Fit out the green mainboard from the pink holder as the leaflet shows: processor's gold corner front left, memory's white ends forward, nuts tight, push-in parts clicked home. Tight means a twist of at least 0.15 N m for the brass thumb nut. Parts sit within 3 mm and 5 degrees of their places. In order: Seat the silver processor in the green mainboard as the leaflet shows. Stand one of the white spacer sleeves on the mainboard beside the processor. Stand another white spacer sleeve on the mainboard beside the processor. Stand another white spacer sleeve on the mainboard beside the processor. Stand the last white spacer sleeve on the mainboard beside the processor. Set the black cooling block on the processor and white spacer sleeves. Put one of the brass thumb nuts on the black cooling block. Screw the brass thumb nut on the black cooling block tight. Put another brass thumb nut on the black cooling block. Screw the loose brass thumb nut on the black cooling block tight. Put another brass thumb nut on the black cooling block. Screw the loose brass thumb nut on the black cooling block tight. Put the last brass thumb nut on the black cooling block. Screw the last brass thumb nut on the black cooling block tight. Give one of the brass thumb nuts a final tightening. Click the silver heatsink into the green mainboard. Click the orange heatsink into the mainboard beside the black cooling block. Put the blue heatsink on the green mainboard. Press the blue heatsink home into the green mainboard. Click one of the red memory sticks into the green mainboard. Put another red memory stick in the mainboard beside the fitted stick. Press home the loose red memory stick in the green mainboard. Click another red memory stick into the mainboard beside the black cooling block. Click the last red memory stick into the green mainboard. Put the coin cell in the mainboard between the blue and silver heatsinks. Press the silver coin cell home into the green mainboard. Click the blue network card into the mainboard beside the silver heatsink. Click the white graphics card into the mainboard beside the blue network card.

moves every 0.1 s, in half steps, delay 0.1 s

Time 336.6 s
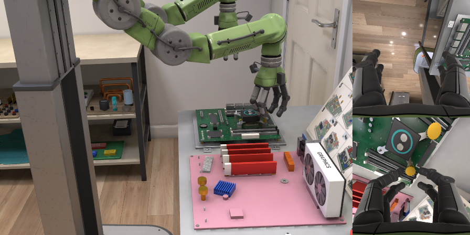C524 R567632543501600497573501568029t518477647i518523647m482522646r482478646e493568518 L544607632500600500506500400126t518574647i518426647m482426647r482574647e475569607

R504498516497380500500
R502498517496378501500
R498498515496380501500
R495498515497380500500
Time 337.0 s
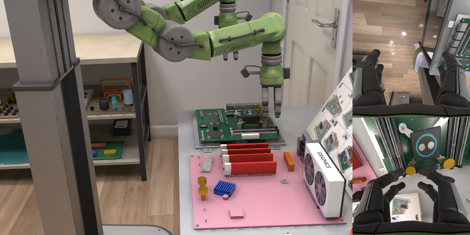C524 R568632546503600497506503600029t518477647i518523647m482523646r482478646e494567519 L544607632500600500506500400126t518574647i518426647m482426647r482574647e475569607

R489500515499380501500
R487498512499380501500
R483500508497380500500
R481498506497380500500
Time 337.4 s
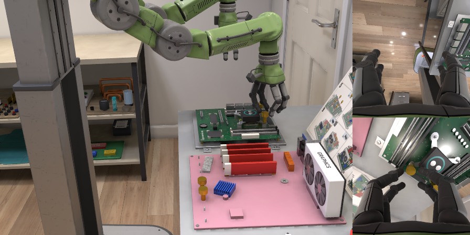C524 R567632549505600498429504570029t518477647i518523647m482523646r482478646e492567520 L544607632500600500506500400126t518574647i518426647m482426647r482574647e475569607

R479500503497380500500
R480500499497380500500
R482500495497378500500
R483498491496378501500
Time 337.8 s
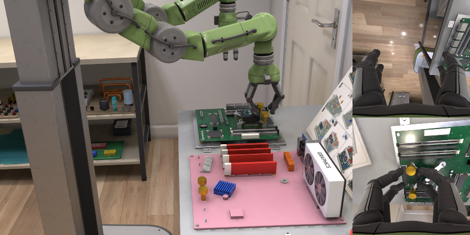C524 R563632550505600501402505480029t518477647i518523647m482523646r482478646e488568519 L544607632500600500506500400126t518574647i518426647m482426647r482574647e475569607

R484498488496380501500
R484500485497382500500
R488500484499380501500
R491498481497380503500
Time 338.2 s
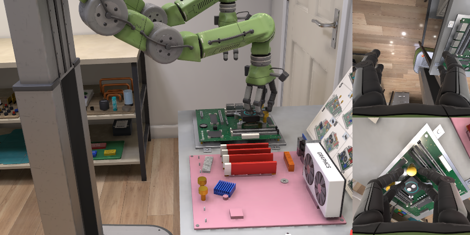C524 R560632548503600502451503413029t518477647i518523647m482523646r482478646e486568517 L544607632500600500506500400126t518574647i518426647m482426647r482574647e475569607

R495498480496380501500
R501500480497378500500
R505500482497378500500e511478498 Le503502500
R509502483497380500500
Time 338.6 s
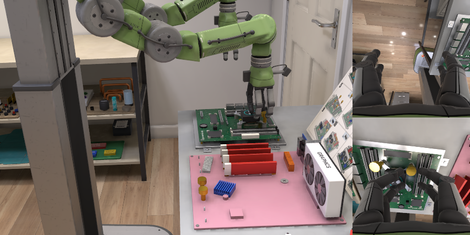C524 R559632545501600501524501403029t518477647i518523647m482523646r482478646e487566516 L544607632500600500506500400126t518574647i518426647m482426647r482574647e475569607

R509502486497388500500
R505502490499428501500
R502498496500472500500
hold
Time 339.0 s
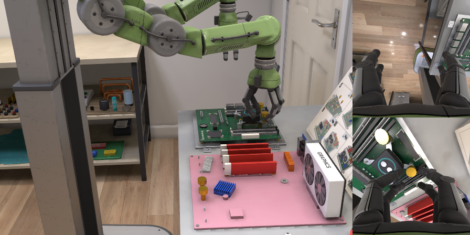C524 R561633542500600500583500444029t518477647i518523647m482523646r482478646e489562516 L544607632500600500506500400126t518574647i518426647m482426647r482574647e475569607

hold
Rt500503500i500497500m500498500r500502500
Rt500505500i500495500m500495500r500505500
Rt500505500
Rt500504500i500495500m500495500r500505500
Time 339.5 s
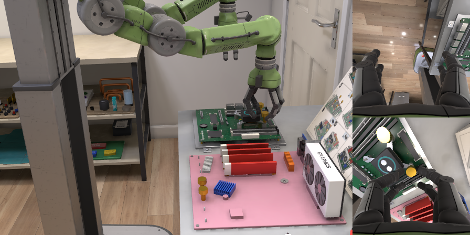C524 R561632542500600500584500446023t518481647i518519647m482520646r482481646e489562516 L544607632500600500506500400126t518574647i518426647m482426647r482574647e475569607

Rt500503499i500496499m500496499r500504499
Rt500511496i500484494m500485494r500514494
R497498497500504500500t500517493i500476489m500478490r500522490
R494498500500524500500t500515494i500479491m500484493r500516493
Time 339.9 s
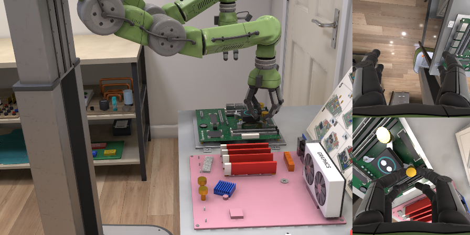C524 R561632542500600500584500445018t518483646i518517646m482513645r482487645e489562516 L544607632500600500506500400126t518574647i518426647m482426647r482574647e475569607

R491498502500550500500m500492497r500509497
R490498507501580499500t500513495i500482493m500494498r500506498
R488498511503604497500t500511496i500484494m500496499r500504499
R491498514504618499500t500509497i500487496m500498500r500502500
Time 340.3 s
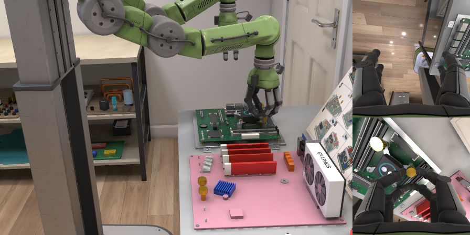C524 R560633543500600500562500421016t518484646i518516646m482506642r482494642e488564516 L544607632500600500506500400126t518574647i518426647m482426647r482574647e475569607

R494498517504622499500t500508497i500489496m500500501r500499500
R496500517504622499500t500506498i500491497m500502501r500498501
R501500516503622500500t500505498i500493498m500504501r500496501
R505498514503620500500t500504499i500495499m500505502r500496502
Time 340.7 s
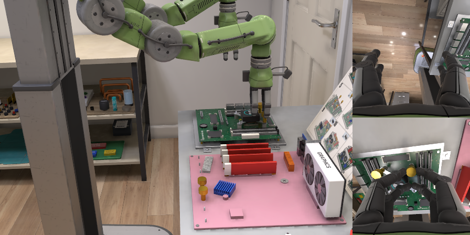C524 R559633547502600502481502402017t518484647i518517647m482508644r482493643e486567517 L544607632500600500506500400126t518574647i518426647m482426647r482574647e475569607

R508498514504620499500t500503499i500496499m500505501r500495502
R511498512503620497500m500503501r500497501
R514498509504620499500
R515500505504620499500i500494498
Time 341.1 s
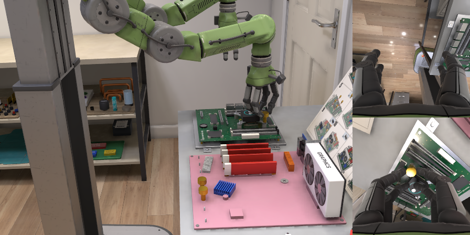C524 R562632550504600501413504450018t518483647i518517647m482513645r482488645e488567518 L544607632500600500506500400126t518574647i518426647m482426647r482574647e475569607

R515498502504620499500t500505498i500493497m500498499r500502499
R516498496504620499500
R516498494504622499500t500506498i500492498m500497499r500503499
R515498489501620499500t500508497i500490497m500496498r500504498
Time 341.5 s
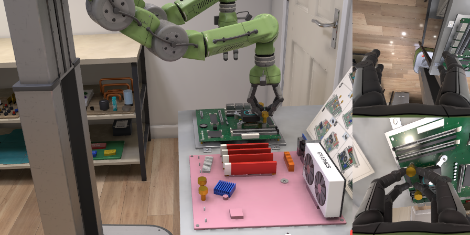C524 R565633550505600500410505543018t518483647i518517646m482512645r482489645e491567520 L544607632500600500506500400126t518574647i518426647m482426647r482574647e475569607

R512498486501620499500i500488496m500495498r500505498
R509498483504620499500i500489496r500503499
R506498483504620499500i500490497m500499500
R502498482504620499500r500500501
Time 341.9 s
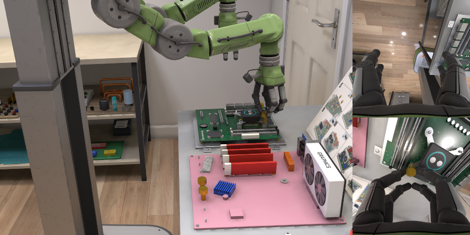C524 R568633547504600497464504593017t518483647i518517646m482508643r482493643e493566520 L544607632500600500506500400126t518574647i518426647m482426647r482574647e475569607

R498498480503620497500t500507498i500492498m500501501r500499501
R494498481501622499500t500507498
R489498483503622500500t500506498i500493498m500502501r500498500
R488498484504622499500t500505498i500494498m500503501r500497501
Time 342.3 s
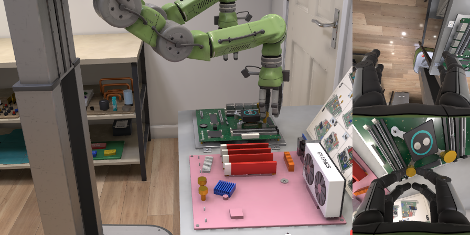C524 R567632544502600496547502588018t518483647i518517647m482508644r482492644e494567519 L544607632500600500506500400126t518574647i518426647m482426647r482574647e475569607

R485500487504620499500t500504499i500496499m500504501r500496501
R483498491501620499500i500497499m500504501r500496501
R482498495501612499500i500496499m500502501r500498501
R486500497501572499500t501506498i500495498m500499500r500501500
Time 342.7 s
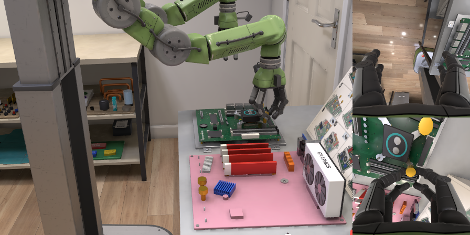C524 R565632542500600498598500521018t518482647i518517647m482512645r482488645e492569517 L544607632500600500506500400126t518574647i518426647m482426647r482574647e475569607

R494500497503530500500i500494498
hold
R499498499500500500500t500504498i500495498m500501500r500499500
hold
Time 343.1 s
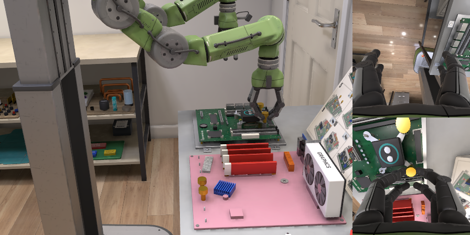C524 R563633542500600499599500489018t519483647i518517647m482512645r482489645e491571516 L544607632500600500506500400126t518574647i518426647m482426647r482574647e475569607

hold
Rt500503499i500496499m500499500r500501500
Rt500501500i500499500m500499500r500501500
Rt500499500i500501500m500501500r500499500
Rt500499500i500501500
Rt500498500i500502500m500503500r500497500
Rt500498500i500503500m500503500r500497500
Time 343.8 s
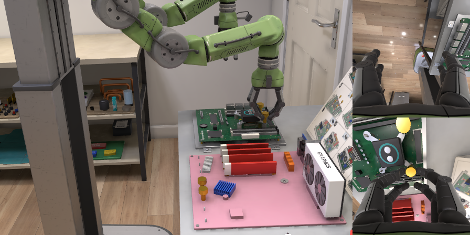C524 R563632542500600499599500489021t519481647i518518647m482513645r482487645e490571516 L544607632500600500506500400126t518574647i518426647m482426647r482574647e475569607

Rt500496500i500504500m500506501r500493501
Rt500497500m500507501r500493501
Rr500494501
Rm500504501
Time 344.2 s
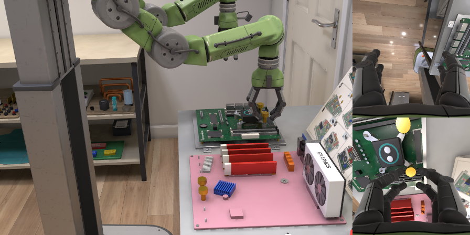C524 R563632542500600499599500489029t519477647i518522647m482519646r482481646e490571516 L544607632500600500506500400126t518574647i518426647m482426647r482574647e475569607

R499500499500496500500
R501500499500476500500
R506498497500450500500r500499500
R511494500497418500500
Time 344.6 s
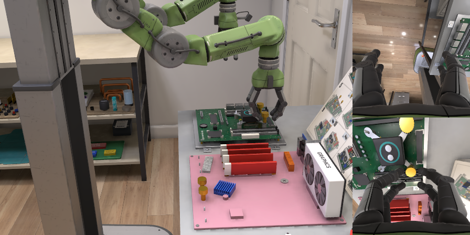C524 R564633542500600498600500500029t519477647i518522647m482522647r482479646e491570516 L544607632500600500506500400126t518574647i518426647m482426647r482574647e475569607

R513492505497394500500
R512494508497382500500
R512496510497380500500
R508498514496380501500
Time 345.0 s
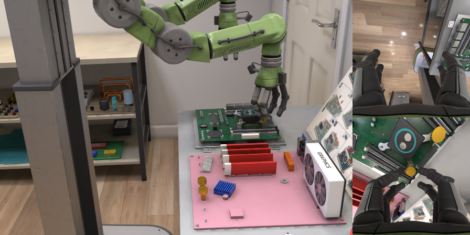C524 R567632543501600497573501568029t519477647i518522647m482522647r482478646e493568518 L544607632500600500506500400126t518574647i518426647m482426647r482574647e475569607

R504498516497378500500
R501498516497380500500
R498498515497380500500
R492498515496380501500
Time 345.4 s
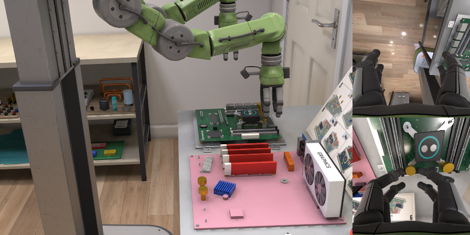C524 R568632546504600497496503600029t519477647i518522647m482522647r482478646e494567519 L544607632500600500506500400126t518574647i518426647m482426647r482574647e475569607

R489500515496378501500
R487500512497378500500
R484498509499380501500
R481498506499380501500
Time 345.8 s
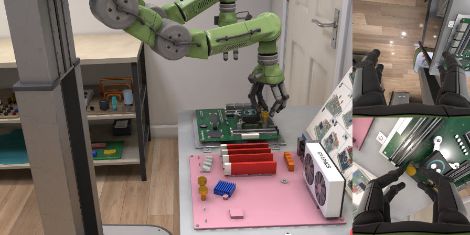C524 R566632550505600499421505561029t519477647i518522647m482522647r482478646e492566520 L544607632500600500506500400126t518574647i518426647m482426647r482574647e475569607

R480500502496380501500
R480500499497378500500
R480498496497378500500
R481500491497380500500
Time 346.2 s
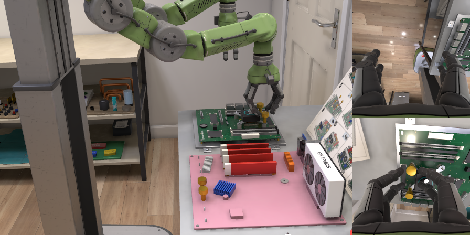C524 R563632550505600501402505479029t519477647i518522647m482522647r482478646e489567519 L544607632500600500506500400126t518574647i518426647m482426647r482574647e475569607

R482500486496380501500
R486500485497380503500
R489498483499380501500
R492500480497380500500
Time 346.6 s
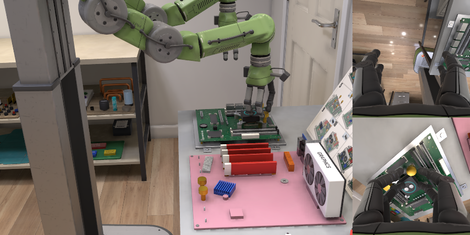C524 R560632548502600502452503412029t519477647i518522647m482522647r482478646e487567518 L544607632500600500506500400126t518574647i518426647m482426647r482574647e475569607

R498498480497380500500
R501498480496380501500
R505500482496378501500
R506502483497380500500
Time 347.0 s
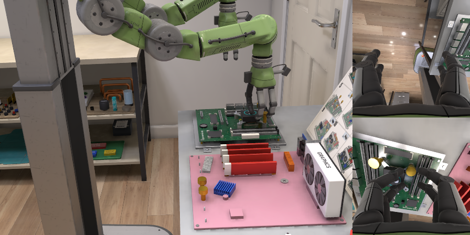C524 R560632544501600501535501406029t519477647i518522647m482522647r482478646e487566516 L544607632500600500506500400126t518574647i518426647m482426647r482574647e475569607

R509502486499388501500
R505500490499426501500
R502498496
hold
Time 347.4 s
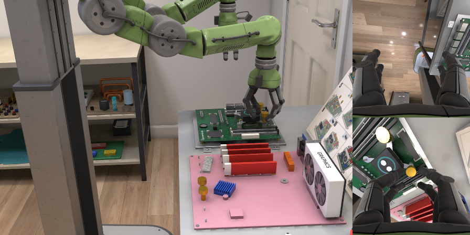C524 R561632542499600500585500447029t519477647i518522647m482522647r482478646e489563516 L544607632500600500506500400126t518574647i518426647m482426647r482574647e475569607

hold
Rt500503500i500496500m500497500r500502501
Rt500506500i500494500m500495500r500504501
Ri500494500m500495500r500505500
Rt500502499i500497499m500498499r500503499
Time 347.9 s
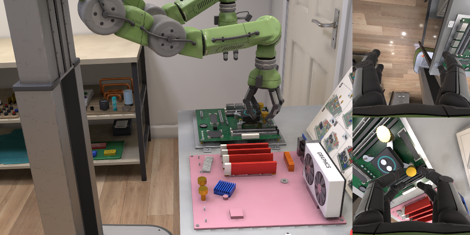C524 R561633542499600500584500446024t519480647i518520647m482520647r482479647e489563516 L544607632500600500506500400126t518574647i518426647m482426647r482574647e475569607

Rt500506498i500490497m500491497r500509497
Rt500511496i500483493m500484494r500516494
R499498499500504500500t500516493i500477489m500479490r500521490
R496498501501524499500t500514494i500479490m500486493r500514493
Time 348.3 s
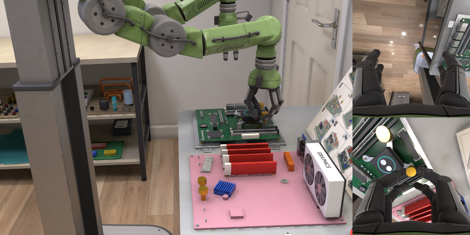C524 R561633542499600500584500446017t519484646i518517647m482510644r482489644e489563516 L544607632500600500506500400126t518574647i518426647m482426647r482574647e475569607

R493498504501548499500t500513495i500481492m500493497r500508497
R490498507501580499500t500512496i500483494m500495499r500505499
R490498512503606500500t500511496i500484494m500496499r500504499
R491498517504618499500t500510497i500486495m500497499r500503499
